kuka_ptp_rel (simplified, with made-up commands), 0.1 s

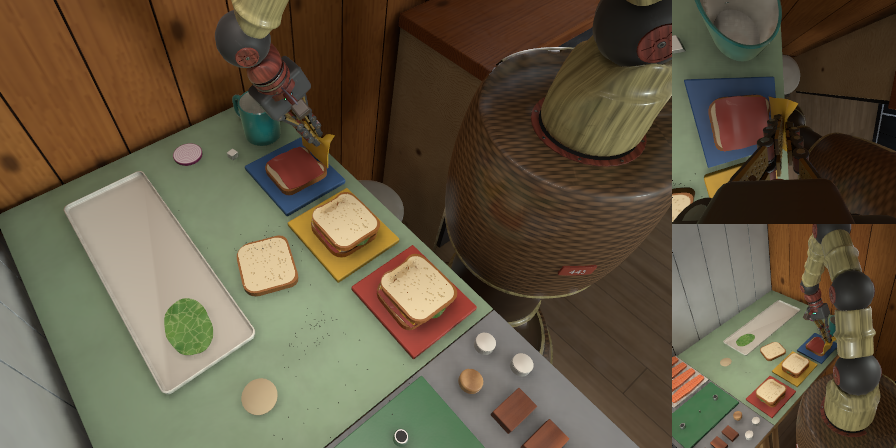R joints 97 31 25 95 -22 50 65, -104 -465 98, -24 34 -91, -52 75 42, 4. Torso joints 298. Base. Camera 616 -441 759, -59 2 -80, 4 100 0

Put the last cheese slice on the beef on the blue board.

PTP_REL {A1 -0.67, A2 1.04, A3 -0.26, A4 -1.18, A5 0.44, A6 0.48, A7 0.23}
GRIP(0.0)
